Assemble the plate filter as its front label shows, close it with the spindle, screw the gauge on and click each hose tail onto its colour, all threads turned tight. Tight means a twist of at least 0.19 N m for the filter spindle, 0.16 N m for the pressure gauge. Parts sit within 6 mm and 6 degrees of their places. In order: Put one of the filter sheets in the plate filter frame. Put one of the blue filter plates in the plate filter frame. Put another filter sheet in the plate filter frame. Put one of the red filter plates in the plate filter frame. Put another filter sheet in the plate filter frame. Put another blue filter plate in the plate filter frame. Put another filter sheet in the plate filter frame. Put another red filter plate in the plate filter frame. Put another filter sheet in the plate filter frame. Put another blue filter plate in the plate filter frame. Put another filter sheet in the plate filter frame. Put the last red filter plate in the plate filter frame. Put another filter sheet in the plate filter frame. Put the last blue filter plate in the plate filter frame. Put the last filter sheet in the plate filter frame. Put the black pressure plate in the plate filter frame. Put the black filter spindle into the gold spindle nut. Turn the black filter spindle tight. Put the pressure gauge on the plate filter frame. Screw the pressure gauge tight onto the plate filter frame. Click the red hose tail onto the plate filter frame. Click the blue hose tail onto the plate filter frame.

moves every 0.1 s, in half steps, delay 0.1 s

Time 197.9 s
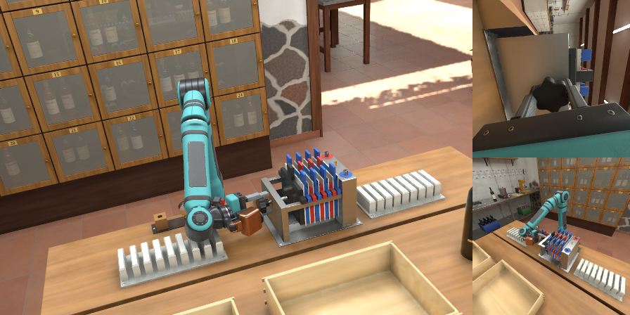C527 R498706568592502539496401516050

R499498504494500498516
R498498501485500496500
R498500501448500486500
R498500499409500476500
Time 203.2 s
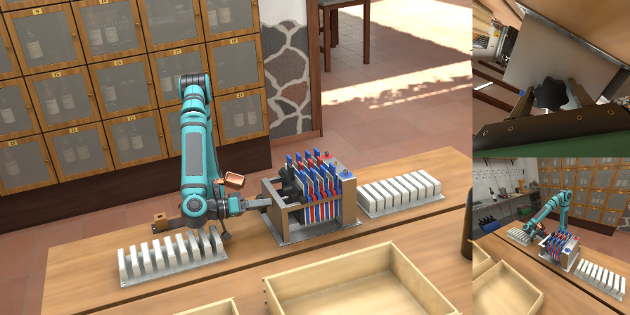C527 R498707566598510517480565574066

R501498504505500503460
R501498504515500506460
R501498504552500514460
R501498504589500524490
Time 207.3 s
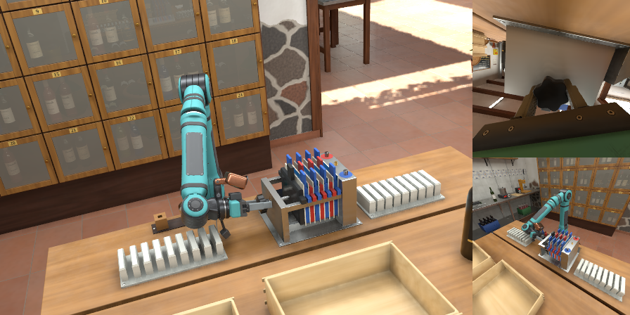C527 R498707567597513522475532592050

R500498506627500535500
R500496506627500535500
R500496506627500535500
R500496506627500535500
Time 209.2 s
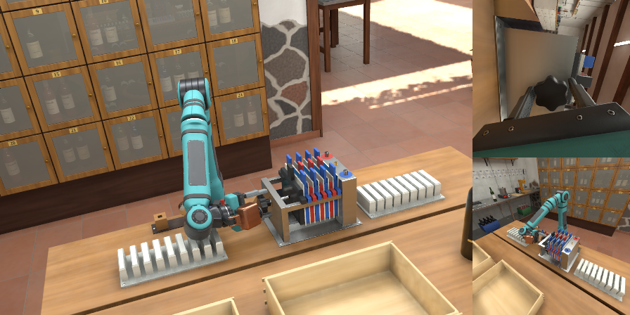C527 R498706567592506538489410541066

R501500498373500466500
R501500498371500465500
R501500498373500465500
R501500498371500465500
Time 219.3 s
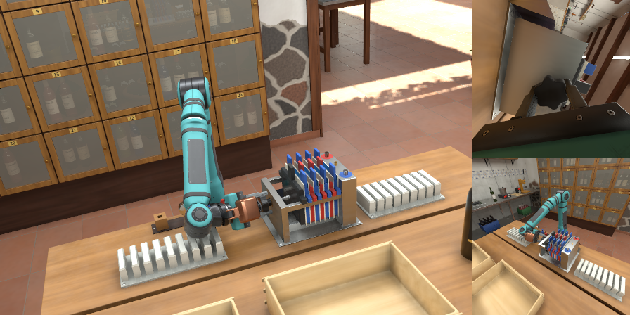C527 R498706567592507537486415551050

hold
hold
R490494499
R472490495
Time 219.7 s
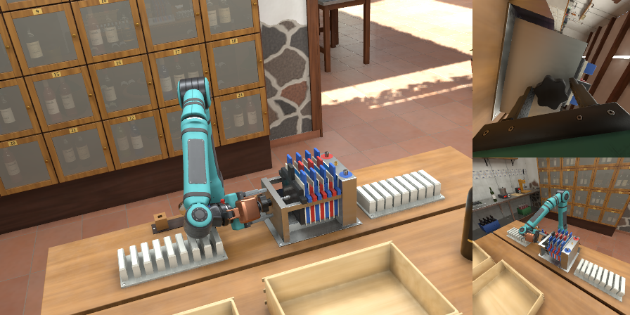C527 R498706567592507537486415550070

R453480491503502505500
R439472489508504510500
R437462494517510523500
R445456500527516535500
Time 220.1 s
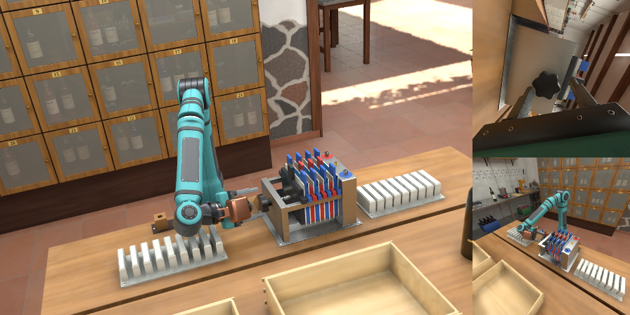C527 R489703566593510536490413548070

R450452506536522544500
R454450511537524549500
R450454514535526552500
R442460519527524556500
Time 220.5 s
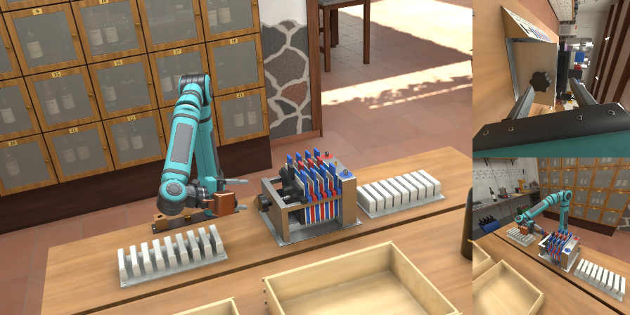C527 R480695566592528528520406528070

R429472528515518561500
R417486535502512564500
R410496540491506567500
R404500543485502566500
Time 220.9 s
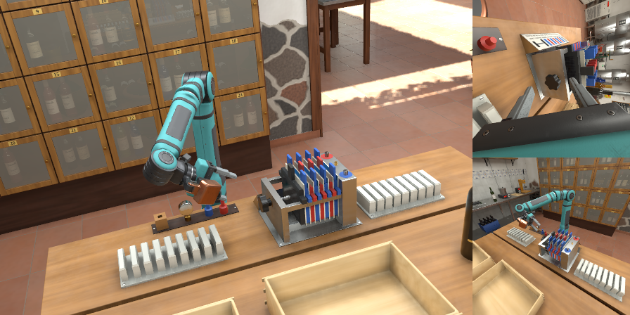C527 R467691571579558522556418516070

R401502544482500568500
R399504546481498567500
R397504546481498567500
R397506546481498567500
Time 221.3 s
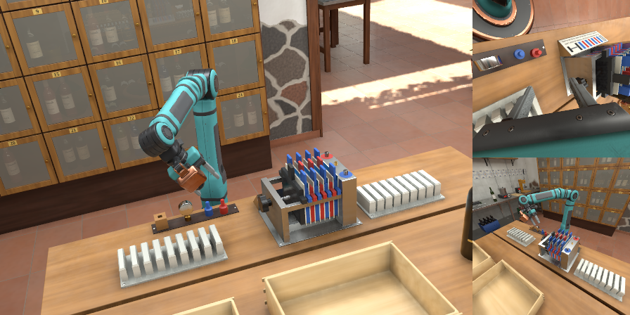C527 R452691577554583515581444521070

R402522543483498566500
R413544542485496560500
R429556535487496550500
R449554528490498537500
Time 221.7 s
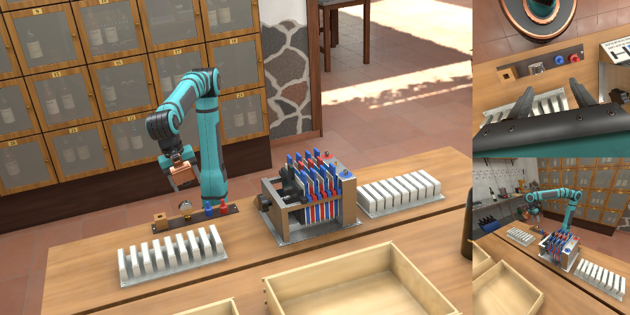C527 R433696586514599504596486525070

R471538517494498523500
R487520509497498512500
hold
hold
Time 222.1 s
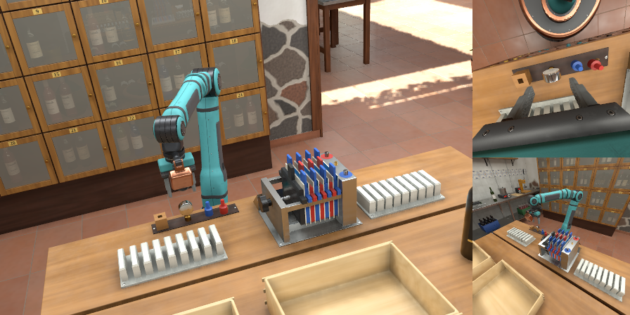C527 R427703588500600500596500526070

hold
R501514504
R501530504
R503546505
R501550502
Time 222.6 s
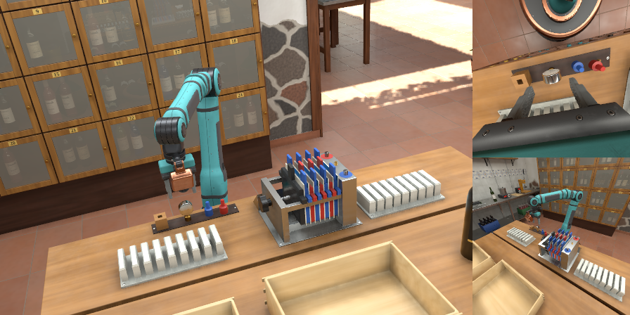C527 R428705589500600500596500527070

R501550502
R499548502
R501544504
R499536502
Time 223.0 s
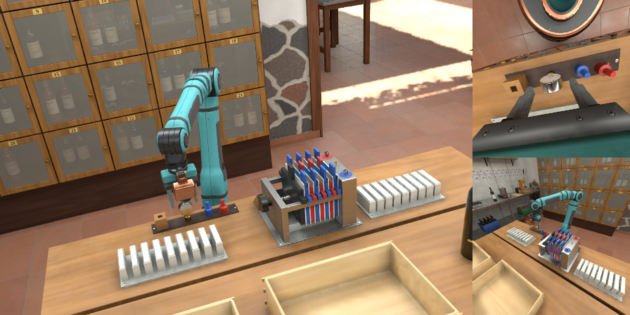C527 R428713589500600500596500527070

R501522502
R499508502
hold
R499498502
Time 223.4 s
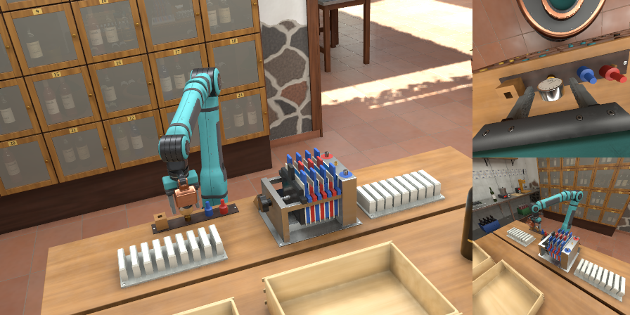C527 R428719589500600500596500527070

hold
R499498502500500500460
R499498502500500500460
R499498502498500499460
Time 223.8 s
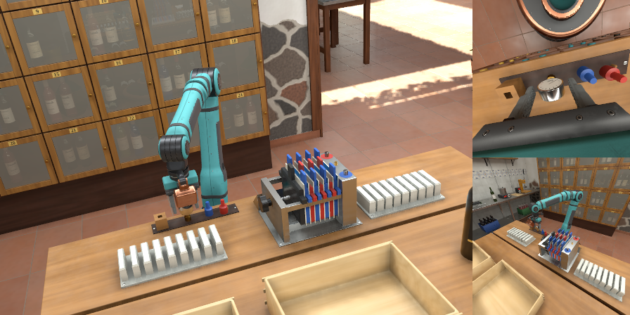C527 R428719589500600500596500527065

R499498502498500499460
R499496502500500500490
R501478502500500500490
R501454502500500500490
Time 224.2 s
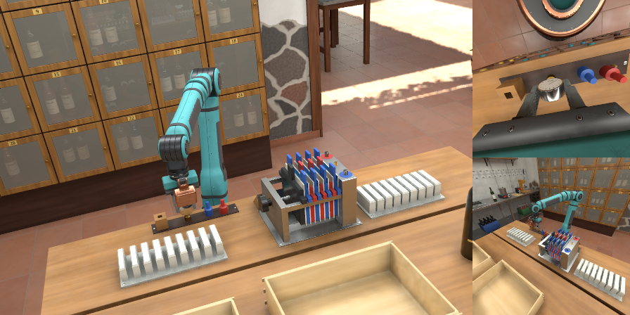C527 R428719589500600500596500527046

R508420502
R518400501
R548396499
R577406498
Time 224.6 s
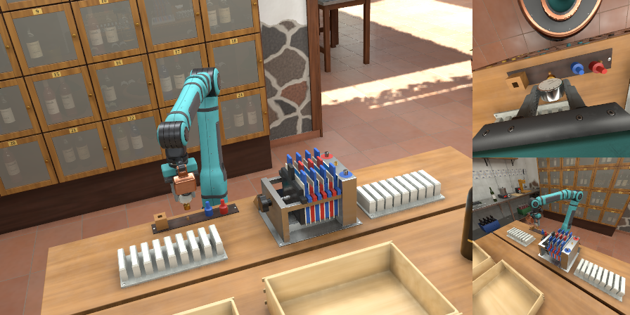C527 R430705589500600500596500527046

R602418499
R612424500
R616426499
R619426497
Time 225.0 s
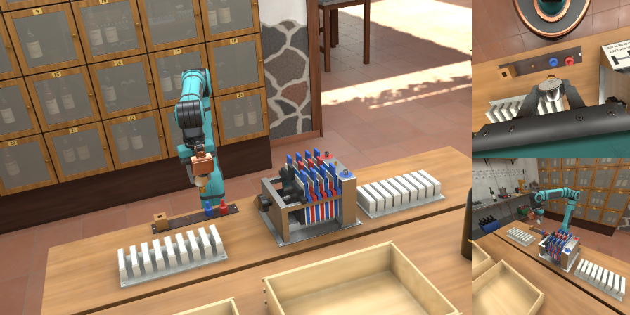C527 R447691588499600500596501527046

R619426497
R619426497
R619426497
R619428497
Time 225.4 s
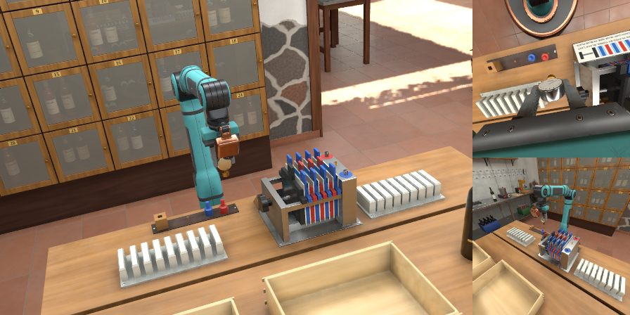C527 R468678588499600500596501527046

R623432497
R625438497
R630450496
R632462495
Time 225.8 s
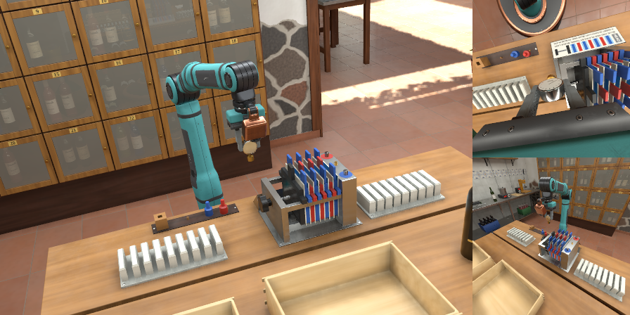C527 R490666587499600500596501527046

R636478494
R639488492
R639496493
R639498493
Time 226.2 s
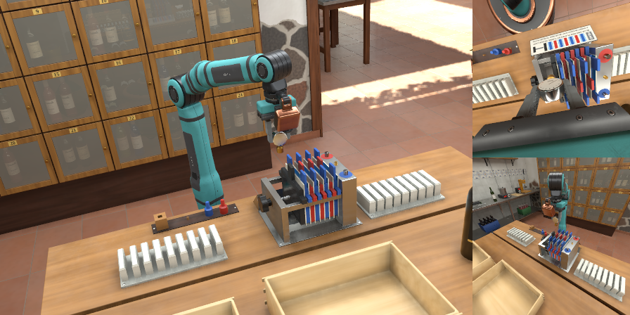C527 R514662585499600500596501527046

R639500492
R639500492
R631502492
R616506492
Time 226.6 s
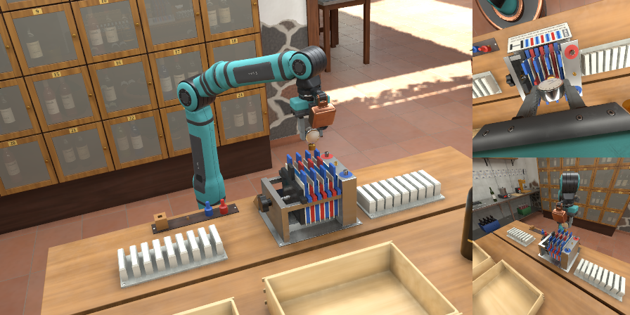C527 R539662584499600500596501527046

R585524494
R552542498
R523552500
R506548502
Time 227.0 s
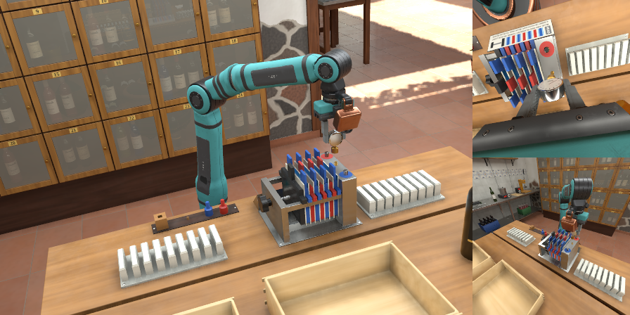C527 R553666582499600500596501527046

R499532502500500500500
hold
hold
hold
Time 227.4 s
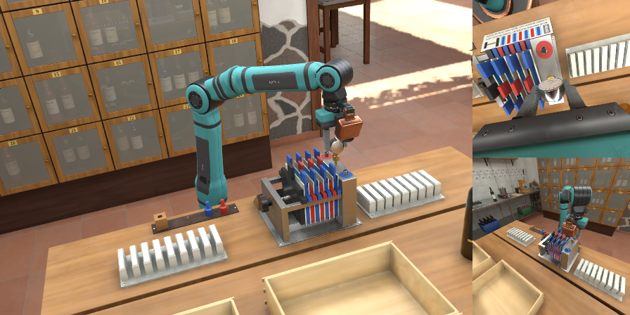C527 R554673582500600500596500527046

hold
hold
hold
R496496501
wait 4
R497500503
R495504503502502499500
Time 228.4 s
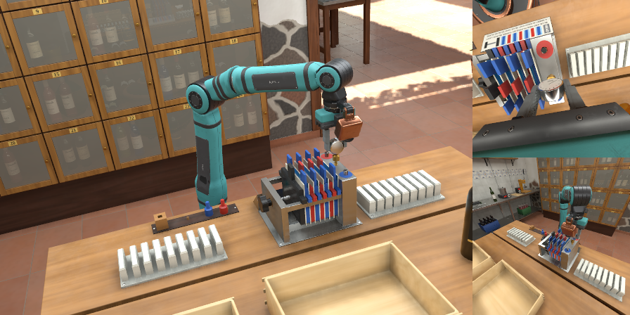C527 R554673582499600500596500527046

R495508503
R496510501
R498510501
R498510501
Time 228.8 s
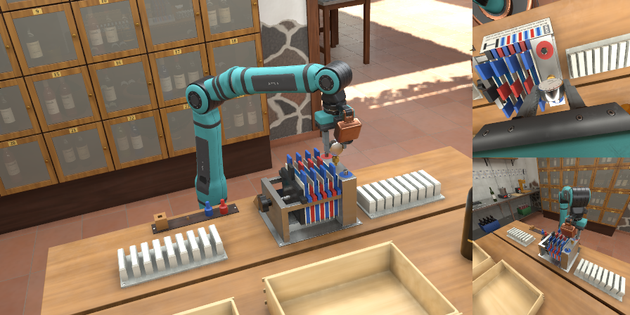C527 R553674582500600501597500526046

R498510501
R498510501
R497508503
R498496501
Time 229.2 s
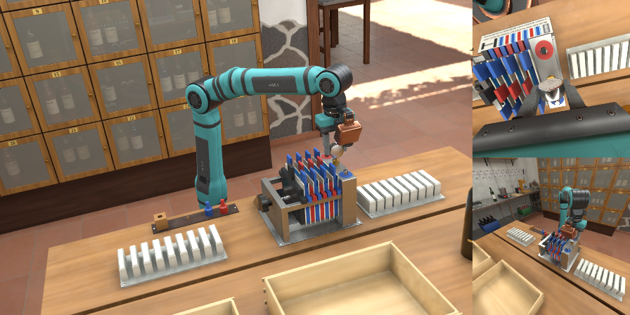C527 R554676582500600501597500526046

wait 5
R498498501500502500500
R498498501500512500500
R498498501499548502500
R498498501500584502500
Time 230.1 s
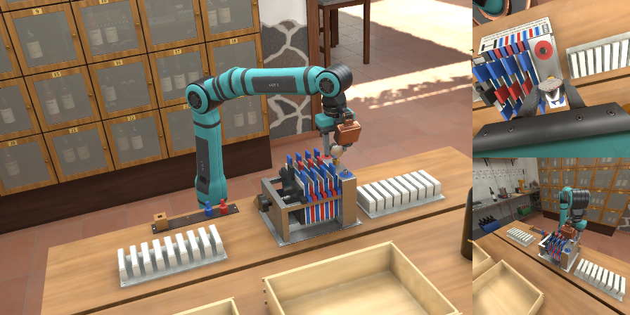C527 R554676582500600501598500522046

R498498502500610500500
R496498502500618500500
R496498503500620502500
R496498501501620502500
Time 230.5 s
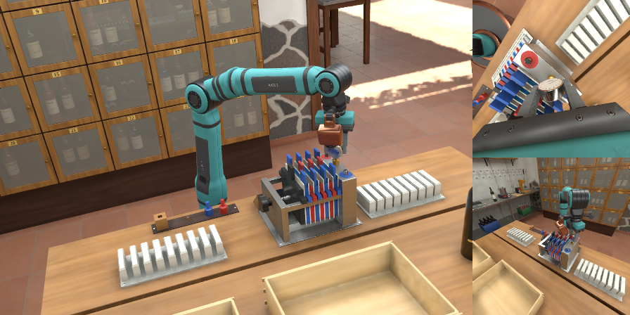C527 R554676582501600501591500458046

R497498502501620502500
R497498503500620500500
R496498502500620500500
R496498503502620501500
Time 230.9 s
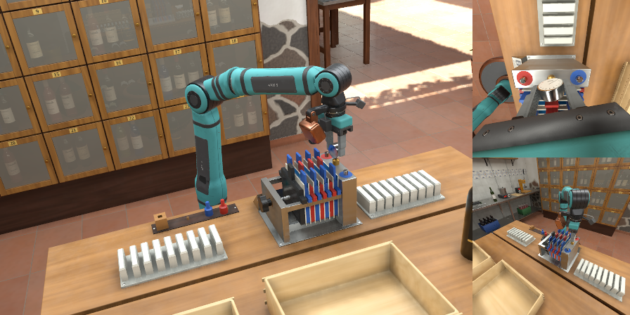C527 R554676582501600500538500407046

R495498503502620501500
R496498502500614500500
R496498502500580500500
hold
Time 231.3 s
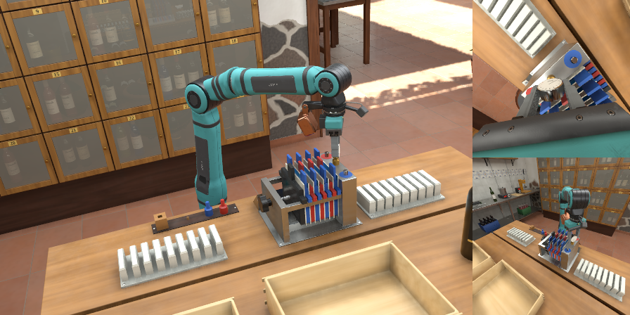C527 R554676582501600499467500406046

hold
hold
hold
R495496504501496502518
R495496504501484502500
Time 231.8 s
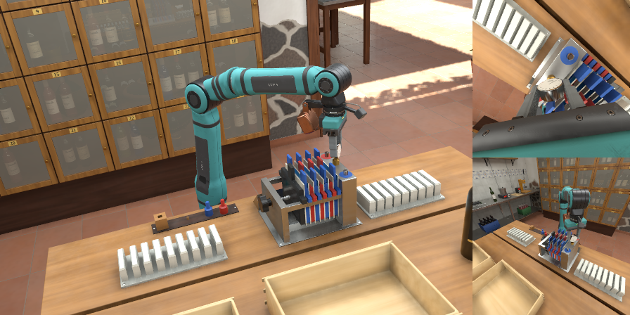C527 R554676582501600499458500409046

R495496504501448502500
R496496502501410502500
R498496501500384500500
R498496502500376500500
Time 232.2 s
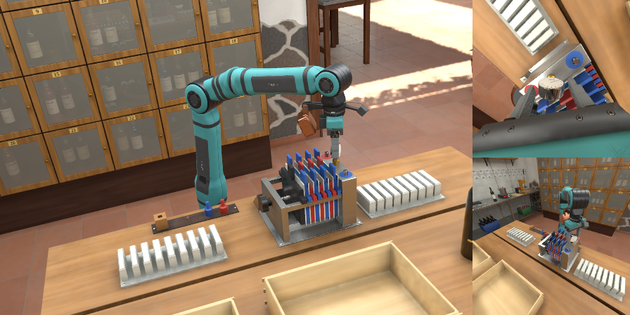C527 R553676582500600500492500400064

R498498502500374500500
R497498503500374500500
R499498502500374500500
R498498503500376500500
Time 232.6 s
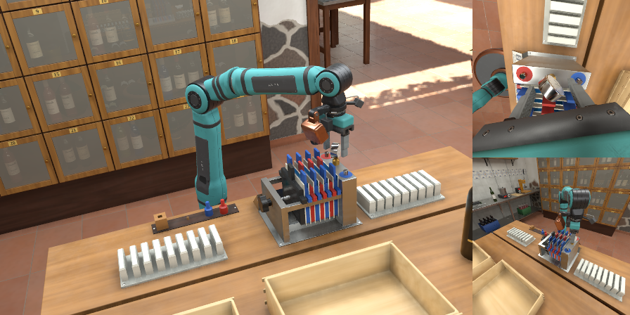C527 R553676582500600500557501418064

R497496503499376499500
R497498502499374498500
R496496502499374498500
R498498502500374500500
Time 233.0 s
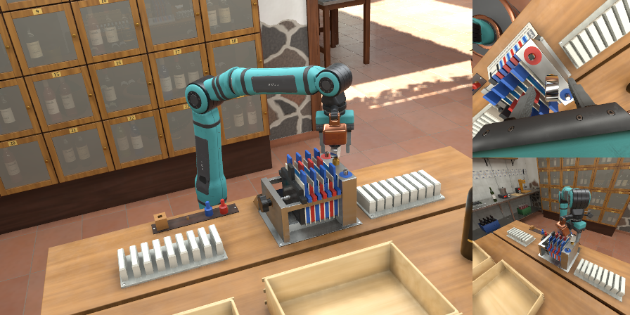C527 R553676582500600500600500491064

R498496502500374500500
R498498502500374500500
R497496501500374500500
R498498503500376500500
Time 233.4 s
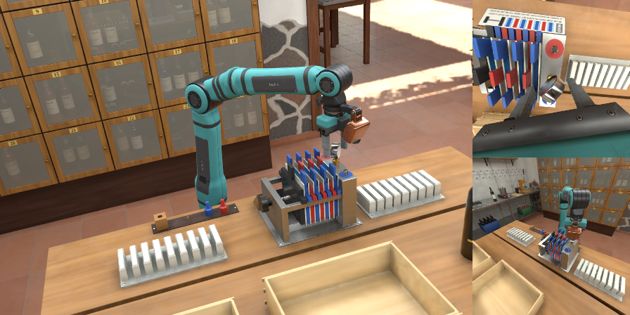C527 R553676582500600500577500564064

R497498503501376499500
R497498502502374499500
R498496501502374499500
R498496502500374500500
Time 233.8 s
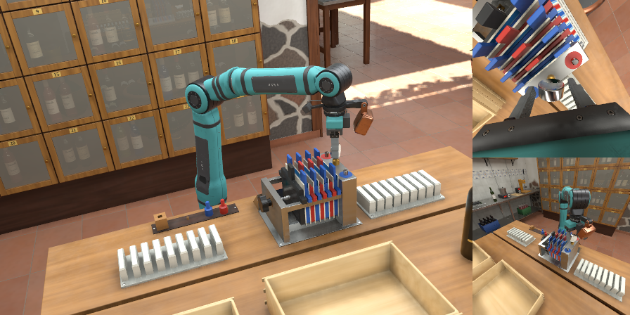C527 R553676582500600500510500600064

R498498502500376500500
R498498502500374500500
R497498501500374500500
R499496502501382498500
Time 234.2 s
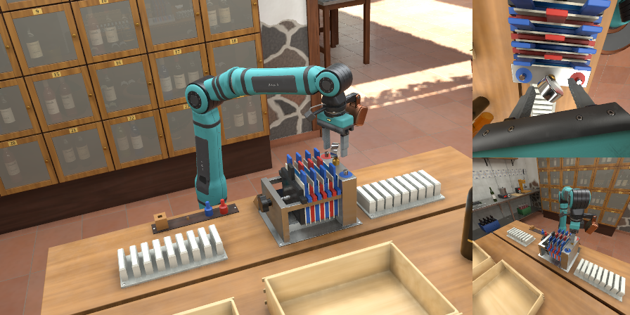C527 R553676582500600500437500578064

R497496503501418499500
R497496502500460500500
hold
hold
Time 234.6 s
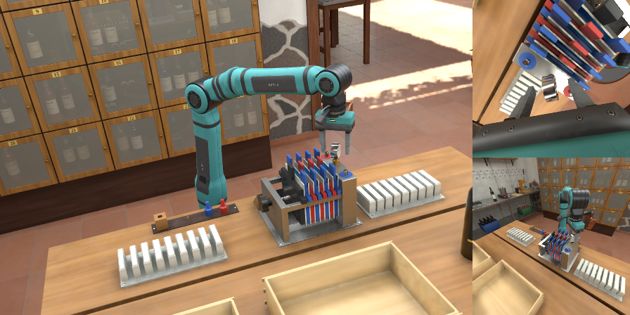C527 R553676582500600500409500541064

hold
R499498503500504500460
R499498503500514500460
R499498503500550500460
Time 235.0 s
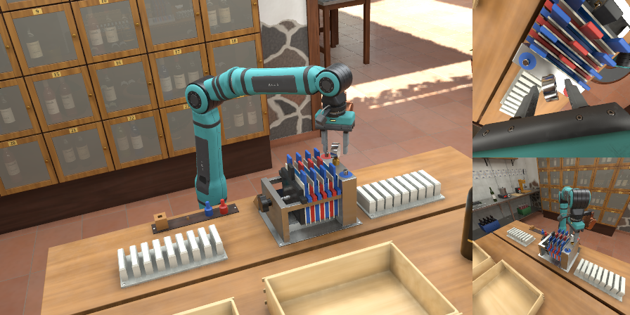C527 R553676582500600500410500543041

R498498501500590500470
R497498502499616498500
R497498503500624500500
R497498503500626500500
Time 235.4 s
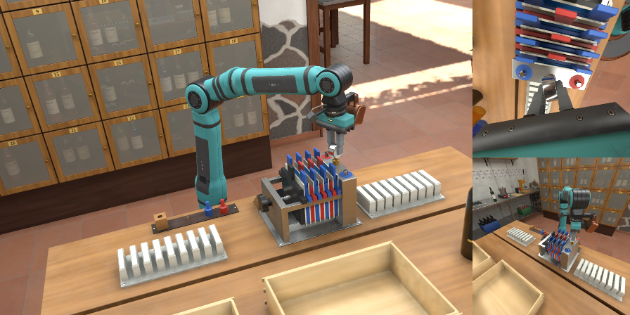C527 R554676582500600500444500583021

R496498503500626500500
R497498503500626500500
R498498504500626500500
R496498502500626500500
